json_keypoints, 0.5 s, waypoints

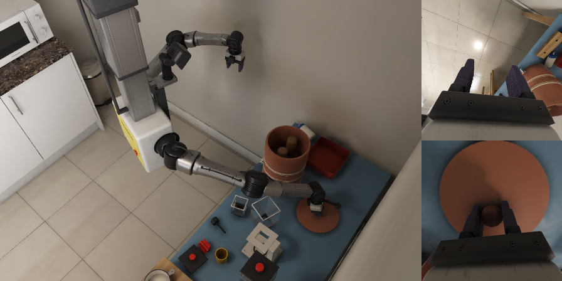R 573 -686 744, 18 -21 -96, -77 -64 0, 35. L 600 118 1104, 0 1 -100, 49 -87 -1, 61. Base. Camera -278 -1182 2432, 29 55 -78, 85 -52 -5
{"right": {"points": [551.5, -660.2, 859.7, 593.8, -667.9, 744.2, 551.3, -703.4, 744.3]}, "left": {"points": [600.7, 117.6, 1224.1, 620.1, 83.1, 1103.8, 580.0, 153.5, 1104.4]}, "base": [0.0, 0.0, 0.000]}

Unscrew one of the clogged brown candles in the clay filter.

{"right": {"points": [551.7, -660.3, 859.6, 603.3, -660.4, 744.2, 542.2, -711.4, 744.4]}, "left": {"points": [601.0, 117.3, 1224.1, 620.4, 82.7, 1103.8, 580.4, 153.1, 1104.4]}}
